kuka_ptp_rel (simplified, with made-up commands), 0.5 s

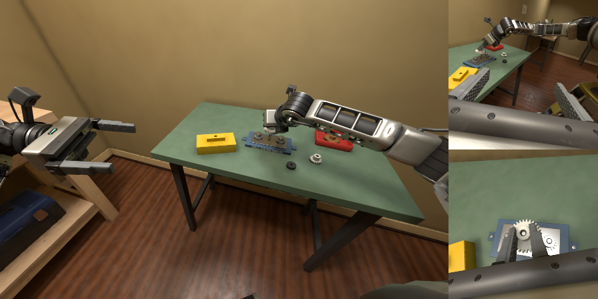R joints 61 60 -63 101 -142 68 60, 581 -352 93, 69 -20 -70, -28 -96 0, 21. L joints 41 36 -22 92 -54 86 -63, 429 110 215, -21 -97 -15, -97 22 -5, 110. Torso joints 341. Camera 121 -24 424, 73 -21 -65, -28 -96 0

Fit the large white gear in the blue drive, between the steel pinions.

R: PTP_REL {A1 -1.36, A2 -0.13, A3 -0.39, A4 -0.26, A5 -1.36, A6 -1.22, A7 0.94}
R: GRIP(0.0)
L: PTP_REL {A1 -0.07, A2 0.06, A3 0.06, A4 0.12, A5 0.04, A6 -0.02, A7 0.01}
